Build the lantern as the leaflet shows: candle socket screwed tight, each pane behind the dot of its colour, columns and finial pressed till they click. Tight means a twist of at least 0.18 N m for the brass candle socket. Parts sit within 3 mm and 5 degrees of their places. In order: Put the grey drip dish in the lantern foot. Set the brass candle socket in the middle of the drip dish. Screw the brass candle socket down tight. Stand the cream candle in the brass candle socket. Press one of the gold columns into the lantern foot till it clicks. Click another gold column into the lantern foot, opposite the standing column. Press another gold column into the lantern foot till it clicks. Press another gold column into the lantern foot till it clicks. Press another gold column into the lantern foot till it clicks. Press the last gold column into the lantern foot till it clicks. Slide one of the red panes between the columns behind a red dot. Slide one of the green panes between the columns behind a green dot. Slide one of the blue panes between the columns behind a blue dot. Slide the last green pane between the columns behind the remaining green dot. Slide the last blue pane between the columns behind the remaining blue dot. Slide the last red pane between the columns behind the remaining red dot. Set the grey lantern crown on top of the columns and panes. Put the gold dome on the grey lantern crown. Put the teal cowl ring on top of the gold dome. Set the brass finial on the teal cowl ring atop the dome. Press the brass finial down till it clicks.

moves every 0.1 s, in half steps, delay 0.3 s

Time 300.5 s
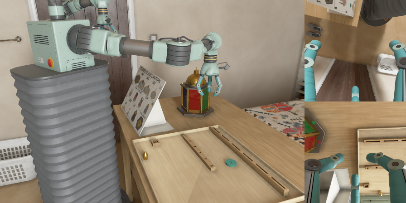C521 R572599524500600500473500404053t500465647i530517647m470517647e526538470 L431541638500600500449500414142t500582647i571459647m429459647e365494661

R509556369
R509554369
R509554369
R509554369
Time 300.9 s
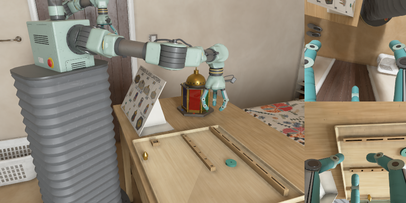C521 R574609502500600500473500404053t500465647i530517647m470517647e521537457 L431541638500600500449500414142t500582647i571459647m429459647e365494661

R507556370
R509556369
R507556370
R510556371
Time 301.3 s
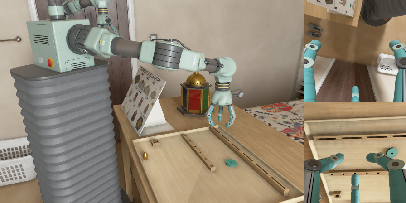C521 R576617483500600500473500404053t500465647i530517647m470517647e517536451 L431541638500600500449500414142t500582647i571459647m429459647e365494661

R508556380
R506552406
R503544436
R500528466
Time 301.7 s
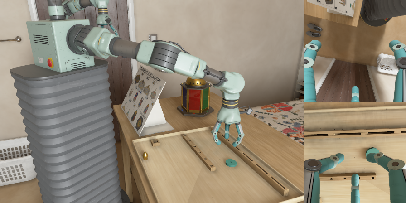C521 R578628459500600500473500404053t500465647i530517647m470517647e515538449 L431541638500600500449500414142t500582647i571459647m429459647e365494661

R498512486
hold
hold
hold
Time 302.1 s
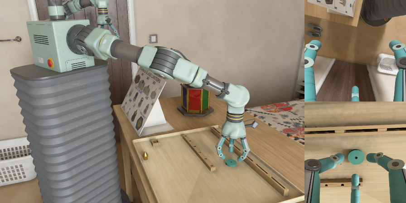C521 R579635451500600500473500404053t500465647i530517647m470517647e516543451 L431541638500600500449500414142t500582647i571459647m429459647e365494661

hold
hold
R499496503
hold
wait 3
